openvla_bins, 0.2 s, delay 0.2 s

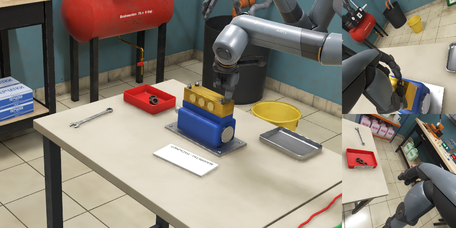R 179 -335 1959, -5 90 43, -100 -6 0, 96, tips 17 -13 122, 29 106 123, 6 107 125, -18 107 121. L 160 -45 1622, -5 90 43, -3 43 -90, 8, tips 17 -28 107, 25 -62 109, 6 -44 69, -13 -41 61. Base. Camera 787, 5 -90 -43

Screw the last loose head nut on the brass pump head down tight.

128 128 128 128 128 128 255 128 128 128 128 128 128 128 128 128 128 128 128 128 129 127 131 63 96 24 128 128 128 128 128 128 128 128 129 128 128 129 128 128 128
